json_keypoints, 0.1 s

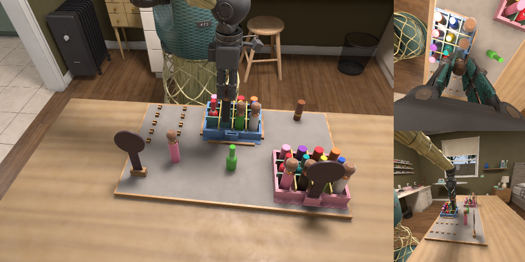R 694 -10 197, 0 0 -100, 96 -27 0, 26. Camera 1295 -151 679, -69 6 -72, 13 99 -5
{"arm": {"points": [693.3, -10.1, 317.2, 671.6, -4.3, 197.1, 715.7, -16.5, 197.3]}}

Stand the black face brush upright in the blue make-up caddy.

{"arm": {"points": [692.9, -9.9, 312.6, 672.7, -4.3, 192.5, 714.2, -15.8, 192.7]}}
